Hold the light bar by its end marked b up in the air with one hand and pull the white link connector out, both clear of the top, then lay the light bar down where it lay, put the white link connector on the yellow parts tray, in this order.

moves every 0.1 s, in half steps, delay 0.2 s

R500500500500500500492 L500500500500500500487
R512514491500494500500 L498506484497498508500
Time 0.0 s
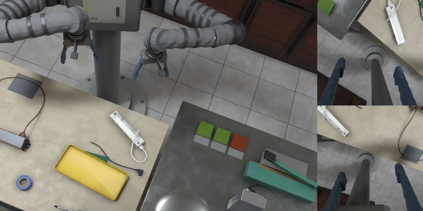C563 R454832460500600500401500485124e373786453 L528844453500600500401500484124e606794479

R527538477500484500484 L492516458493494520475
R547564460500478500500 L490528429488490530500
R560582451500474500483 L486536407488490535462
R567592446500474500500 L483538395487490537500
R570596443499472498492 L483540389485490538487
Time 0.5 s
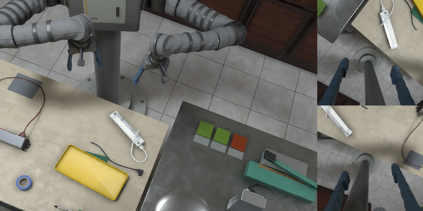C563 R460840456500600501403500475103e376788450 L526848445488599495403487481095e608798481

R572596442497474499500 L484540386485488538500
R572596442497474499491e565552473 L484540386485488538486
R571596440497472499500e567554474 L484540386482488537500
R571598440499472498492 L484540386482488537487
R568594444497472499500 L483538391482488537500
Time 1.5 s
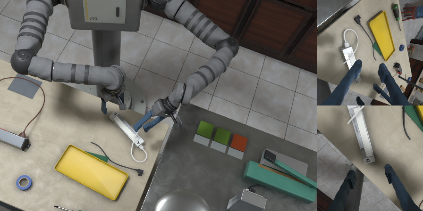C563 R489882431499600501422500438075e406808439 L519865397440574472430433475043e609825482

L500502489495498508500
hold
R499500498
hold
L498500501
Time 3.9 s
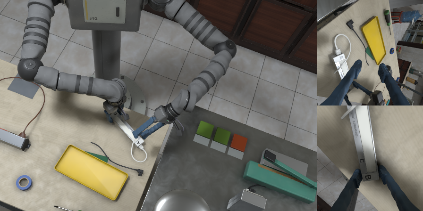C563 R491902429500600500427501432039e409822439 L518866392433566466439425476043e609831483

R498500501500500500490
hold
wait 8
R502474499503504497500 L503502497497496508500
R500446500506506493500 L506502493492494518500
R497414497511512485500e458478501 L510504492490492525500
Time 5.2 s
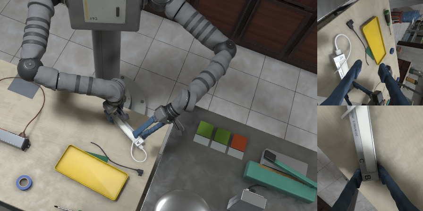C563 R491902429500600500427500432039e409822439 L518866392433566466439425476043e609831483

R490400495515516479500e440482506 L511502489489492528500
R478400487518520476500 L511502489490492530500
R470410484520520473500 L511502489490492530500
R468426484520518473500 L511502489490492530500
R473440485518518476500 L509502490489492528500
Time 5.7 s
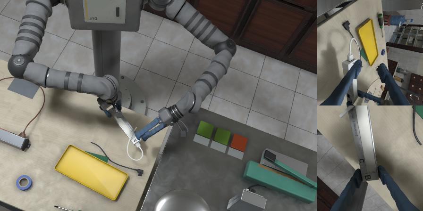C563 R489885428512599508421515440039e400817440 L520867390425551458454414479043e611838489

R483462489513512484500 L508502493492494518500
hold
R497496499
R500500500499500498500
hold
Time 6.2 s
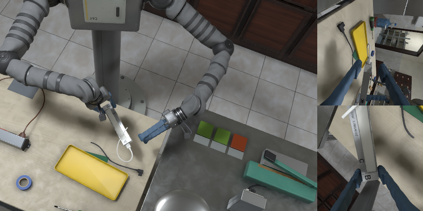C563 R484873426529594518419534452039e387818443 L522867388420535452470406482043e611845495

R500500500
hold
hold
hold
hold
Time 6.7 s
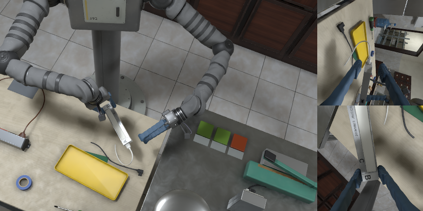C563 R484873426529594518419534452039e387818443 L522867388420535452470406482043e611845495

hold
R500496500 L496500500
R500484500 L478494487501500502500
R500470500 L456490476501500504500
R500460500 L444486466
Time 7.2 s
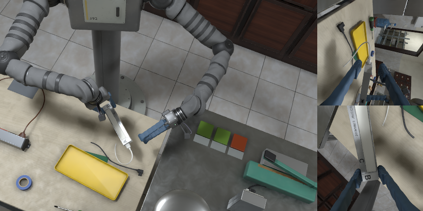C563 R484873426529594518419534452039e387818443 L521867388420535452470406482043e611845495

R500458500 L441484463501500504500
R500462500 L449488468
R500470500 L460490475
L475494486500500500500
R500492500
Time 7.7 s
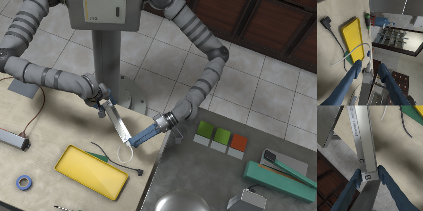C563 R484865426529594518419534452039e387814443 L510865382419533453472406481043e604847485

hold
L500500500500500500460
L500498500500500500460
L500500500500500500460
hold
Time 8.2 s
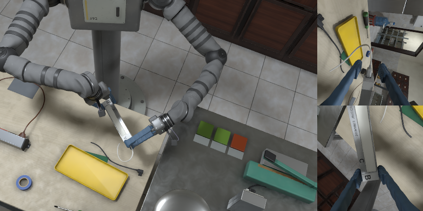C563 R484863426529594518419534452039e387812443 L507864380418533453472406481043e602847483

L500500500500500500462
hold
hold
hold
hold
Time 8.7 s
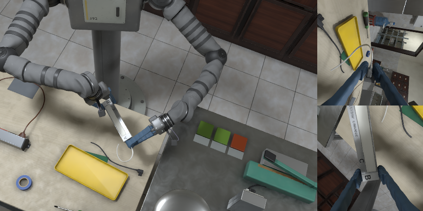C563 R484863426529594518419534452039e387812443 L507864380419533453472406481010e602847483

hold
hold
hold
hold
hold
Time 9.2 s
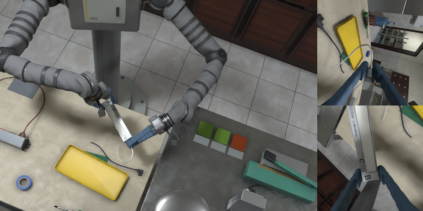C563 R484863426529594518419534452039e387812443 L507864380419533453472406481010e602847483

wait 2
L505500496
L507500491
L511500485
L514500480
L518500474
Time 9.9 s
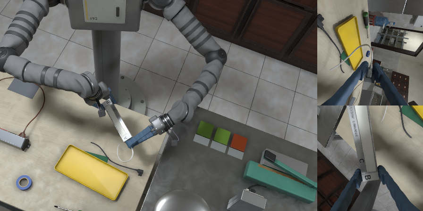C563 R484863425529594517419534452039e387812443 L507864380418533453472406481010e602847483

L523500465
L527498459
L526498462
L513502478
L506502489
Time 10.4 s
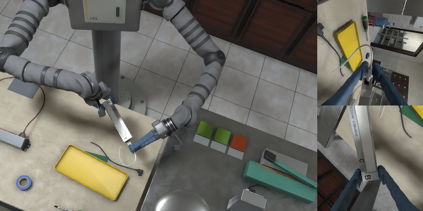C563 R484863426529594517419534452039e387812443 L511864374418533453472406481010e600847480

hold
hold
hold
hold
hold
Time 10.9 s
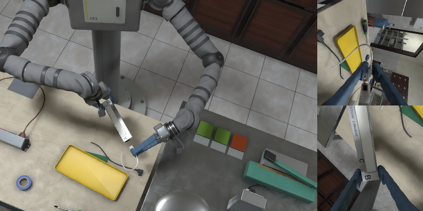C563 R484863426529594518419534452039e387812443 L512864371418533453472406481010e599847479

hold
hold
hold
hold
hold
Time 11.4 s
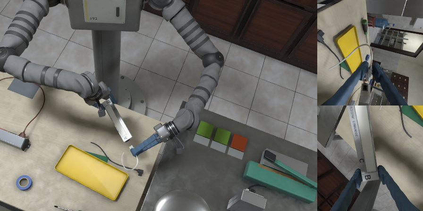C563 R484863426529594518419534452039e387812443 L512864371418533453472406481010e599847479

hold
hold
hold
hold
hold
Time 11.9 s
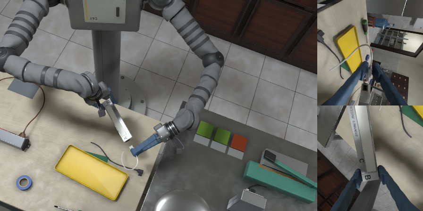C563 R484863426529594518419534452039e387812443 L512864371418533453472406481010e599847479

hold
R508528503494494507500 L489494494509492490500
R516558509489490515500 L476486488517486478500
R525590514485484521500e555518487 L462478480523480472500
R529606514481484522500e563528486 L454476475526478468500
R529614514480484521500 L446478471526476468500
R524612512482484520500 L440480467526476468500
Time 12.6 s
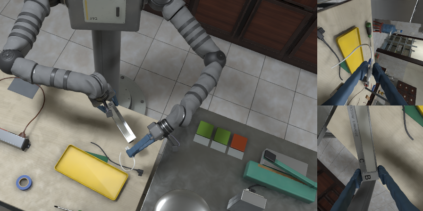C563 R487874427519597513420523445039e393813441 L508862369427548450464412469010e598839474

R514600508482484520500 L440488465526476468500
R508586503484484519500 L438492466526476468500
R503566501488488513500 L438494468526476468500
R500548500494494507530 L442496471526476468500
R500528500 L447498473526476468500
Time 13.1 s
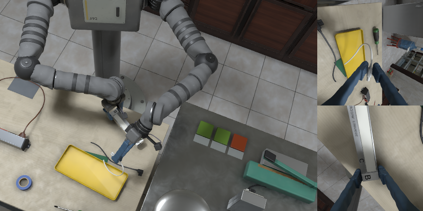C563 R491897429502600502425503433039e407819439 L494859362450573452452431445010e583821457

R500512500 L452498476526478467500
L460498481526478467500
L466498485523478470500
L477498492515484479500
hold
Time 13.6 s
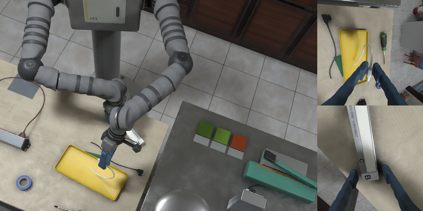C563 R491902429500600500426500432068e409821439 L483858356478590463450457425010e554806445

R500500500
hold
hold
hold
hold
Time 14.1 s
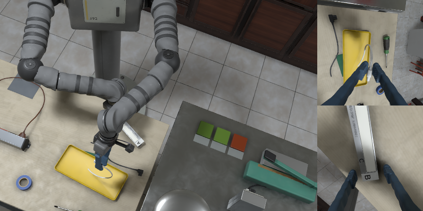C563 R491902429500600500426500432069e409821439 L481858355487593466451464420010e540802444

hold
R500468500 L501530502
R498436501e492466497 L502562506
R490406508e482448498 L503598507
R480400521 L505614507
R468412529 L504622509501500502500
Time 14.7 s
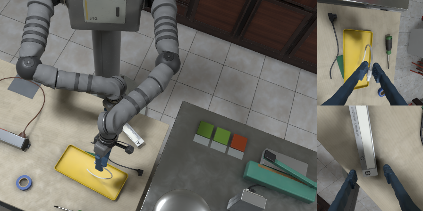C563 R491895429501600500426500432069e409819439 L481865356487593467451464420010e541804443

R464434533 L504620509
R473464525 L503608507
L502592506
L503570503
L501550504
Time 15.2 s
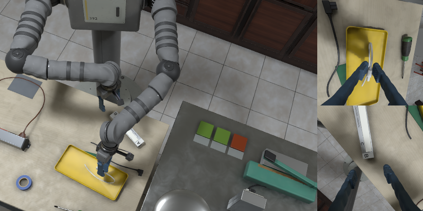C563 R485880435501600500426500432069e401808440 L482891358486593467451464420010e543819444

L501528502
hold
hold
hold
L500500500500500500521
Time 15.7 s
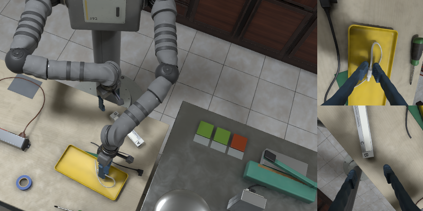C563 R485880435500600500426500432069e401808440 L482899358486593467451464420010e543825444

hold
hold
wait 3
L501494502500500500505
L502470506
L504440509500500500512
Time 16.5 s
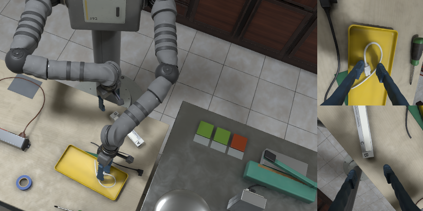C563 R485880435500600500426500432069e401808440 L482899358486593467451464420035e543825444

R498500501 L506412510
L507400512500500500512
L505404513
L505420513
L503452507
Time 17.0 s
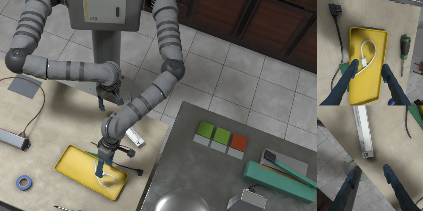C563 R485880435500600500426501432069e401808440 L483883360486593466452464420060e548816444

L501478502
hold
hold
hold
hold
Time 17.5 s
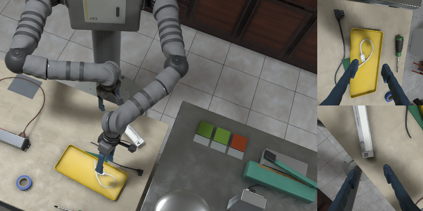C563 R485880435500600500426501432069e401808440 L484875362486593466452464420060e550810444

hold
hold
hold
hold
hold
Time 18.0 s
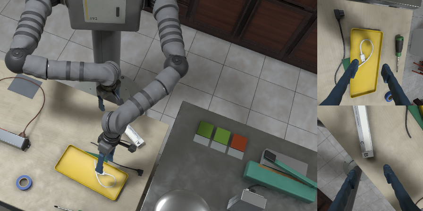C563 R485880435500600500426500432069e401808440 L484875361486593467452464420060e550810444

hold
hold
hold
hold
hold
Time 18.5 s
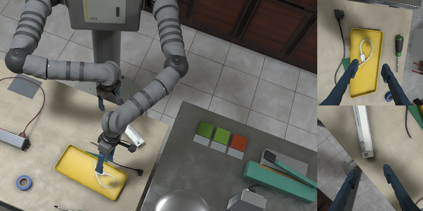C563 R485880435500600500426500432069e401808440 L484875361486593467452464420060e550810444

done
